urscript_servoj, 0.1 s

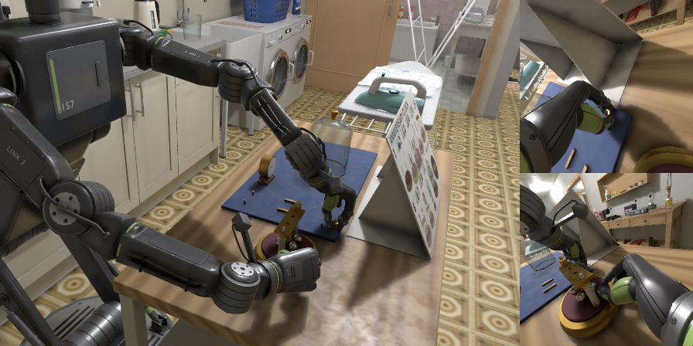R joints 57 7 -33 26 107 -60 -34, 636 -12 44, -25 80 -54, 89 42 21, 0, tips 18 38 124, 16 57 126, 6 44 75, -10 40 66, -21 39 59. L joints 81 10 -100 47 53 -77 97, 667 169 25, 0 0 -100, -65 -76 0, 8, tips 16 -35 124, 24 -57 125, 7 -59 125, -10 -40 62, -21 -40 56. Torso joints 441. Base. Camera 814 -677 596, -34 81 -47, 91 41 6
servoj([0.9937, 0.1171, -0.5782, 0.4504, 1.8751, -1.0453, -0.5993]) # right
rq_move(255) # right
set_thumb([0.018, 0.038, 0.124]) # right
set_index([0.016, 0.057, 0.126]) # right
set_middle([0.006, 0.044, 0.075]) # right
set_ring([-0.010, 0.040, 0.066]) # right
set_little([-0.021, 0.039, 0.059]) # right
servoj([1.4096, 0.1803, -1.7482, 0.8236, 0.9300, -1.3367, 1.6890]) # left
rq_move(234) # left
set_thumb([0.016, -0.035, 0.124]) # left
set_index([0.024, -0.057, 0.125]) # left
set_middle([0.007, -0.059, 0.125]) # left
set_ring([-0.010, -0.040, 0.062]) # left
set_little([-0.021, -0.040, 0.056]) # left
set_torso([0.441])
set_base([0.000, 0.000, 0.0000])

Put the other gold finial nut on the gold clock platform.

servoj([0.9898, 0.1075, -0.5779, 0.4211, 1.8697, -1.0393, -0.6287]) # right
rq_move(242) # right
set_thumb([-0.001, 0.030, 0.124]) # right
set_ring([-0.010, 0.041, 0.066]) # right
servoj([1.4181, 0.1793, -1.7430, 0.8244, 0.9334, -1.3458, 1.6821]) # left
rq_move(255) # left
set_thumb([0.016, -0.046, 0.121]) # left
set_index([0.023, -0.053, 0.124]) # left
set_middle([0.006, -0.054, 0.123]) # left
set_ring([-0.010, -0.040, 0.060]) # left
set_little([-0.020, -0.040, 0.055]) # left
set_base([0.000, 0.000, -0.0001])
